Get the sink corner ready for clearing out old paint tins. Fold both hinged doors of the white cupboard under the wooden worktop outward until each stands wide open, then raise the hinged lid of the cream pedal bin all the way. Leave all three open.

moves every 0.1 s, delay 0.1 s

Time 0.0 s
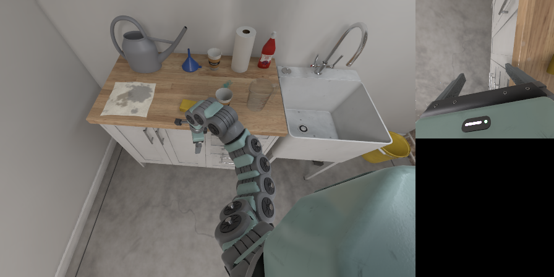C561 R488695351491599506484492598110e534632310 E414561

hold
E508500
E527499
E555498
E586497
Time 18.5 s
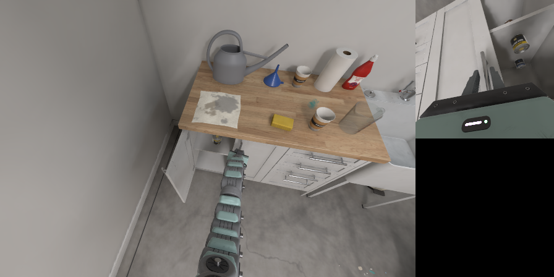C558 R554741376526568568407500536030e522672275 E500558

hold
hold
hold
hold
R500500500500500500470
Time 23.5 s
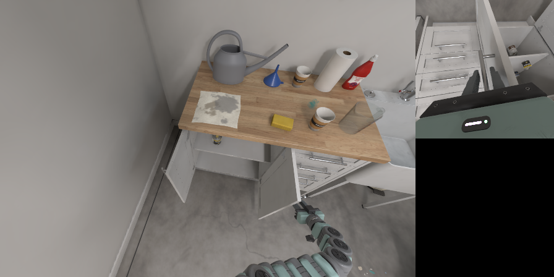C558 R621741301497567574400500496030e579662229 E500558

R500500495
R501500486
R502500475
R504498468
R507496463
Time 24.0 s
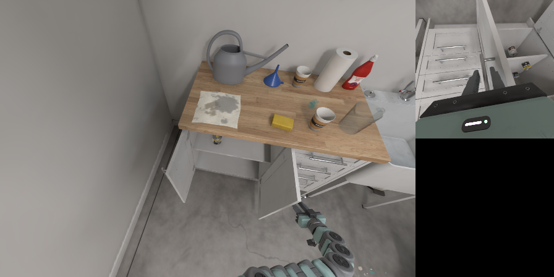C558 R621741294497567574400500496030e578663222 E500558

R510496461
R511496464
R510496472
R507496483e509491495
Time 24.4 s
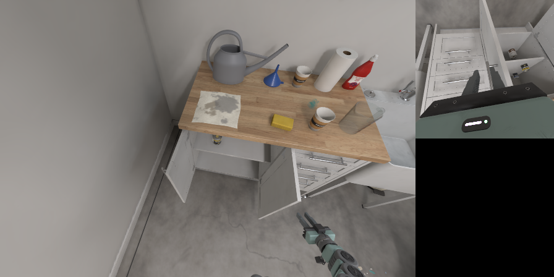C558 R625739278497567574400500496030e580661213 E500558

R504497493e505494500
R501499498e502498500
Re501500500
hold
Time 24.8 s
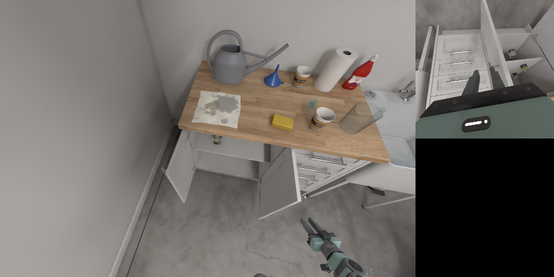C558 R626738275497567574400500496030e582660212 E500558

hold
hold
B501498500
B502496499
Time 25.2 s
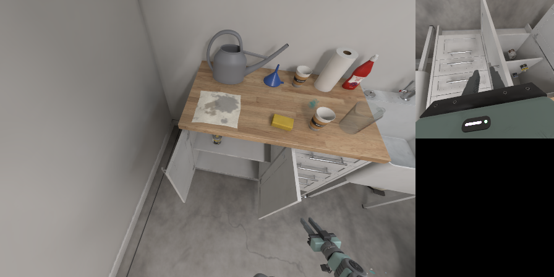C558 R626738275497567574400500496030e582660212 E500558

R501500501 B504494498
B506491496
B508487495
B509485495
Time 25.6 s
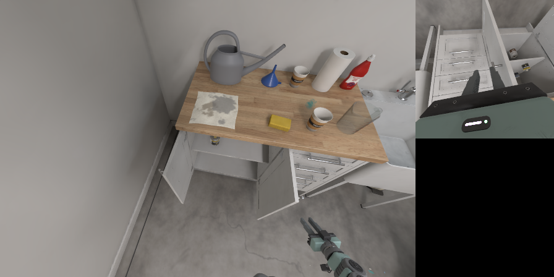C558 R626738275497567574400500496030e582660213 E500558

B511482494
B513480493
B515477492
B516474491
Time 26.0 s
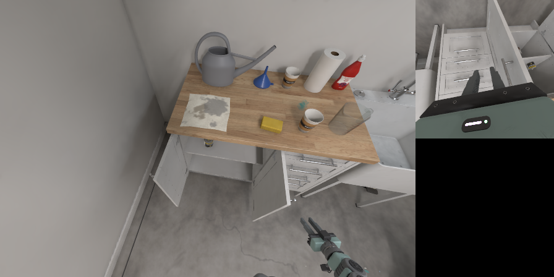C558 R626738275497567574400500496030e582660213 E500558

B517472490
B519469489
B521467488
B522464488
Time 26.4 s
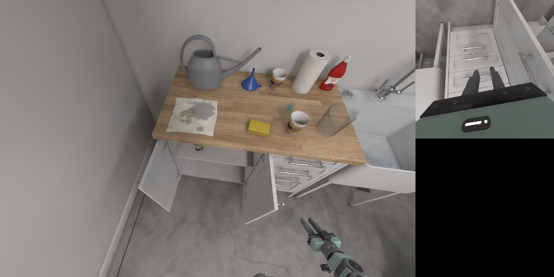C558 R626738275497567574400500496030e582660213 E500558

B523462487
B525460486
B526458485
B527456485
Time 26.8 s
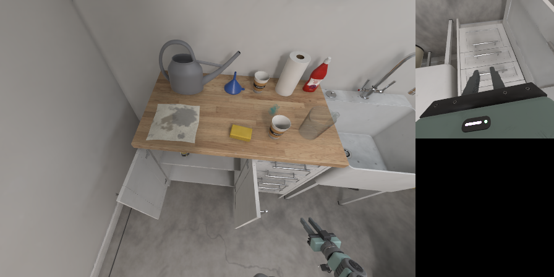C558 R626738275497567574400500496030e582660213 E500558

B529453484
B530451483
B531450482
B532448482
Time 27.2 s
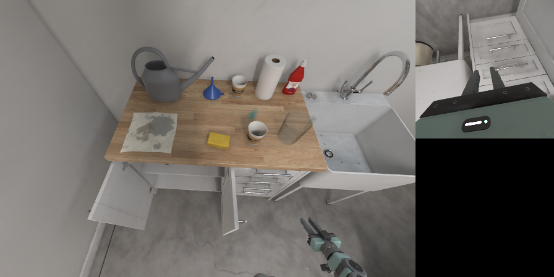C558 R626738275497567574400500496030e582660213 E500558

B532446481
B533445481
B534444480
B535442480
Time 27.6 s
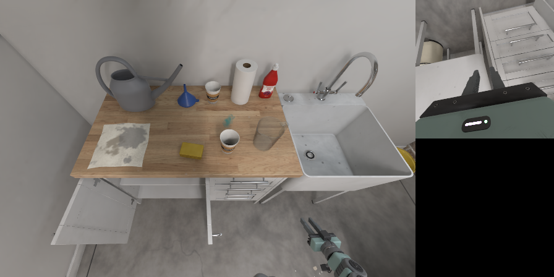C558 R626738275497567574400500496030e582660213 E500558

B536441480
B537440479
B537439478
B538438478
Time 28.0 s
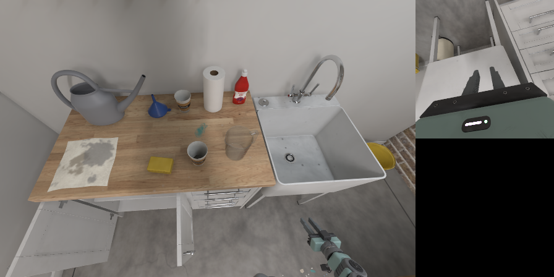C558 R626738275497567574400500496030e582660213 E500558

B538438479
B538437479
B538437478
B539436477
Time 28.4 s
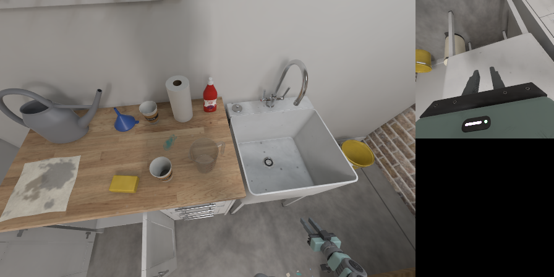C558 R626738275497567574400500496030e582660213 E500558

B539436477
B539436478
B539436478
B539436478
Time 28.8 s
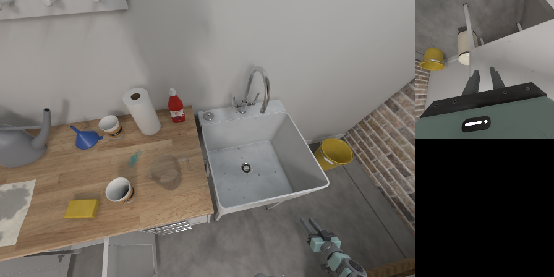C558 R626738275497567574400500496030e582660213 E500558

B538437478
B538437478
B538438478
B537438479
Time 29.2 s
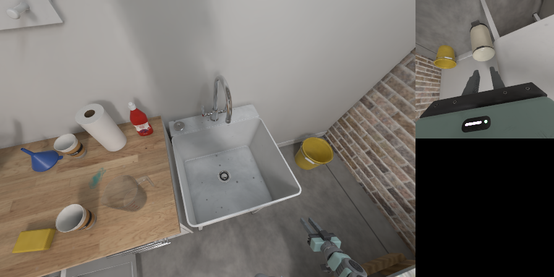C558 R626738275497567574400500496030e582660213 E500558

B537439479
B537440479
B536441479
B535442480
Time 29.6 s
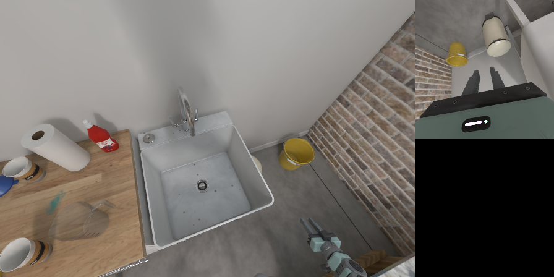C558 R626738275497567574400500496030e582660213 E500558

B534444480
B533446481
B533447482
B532448482
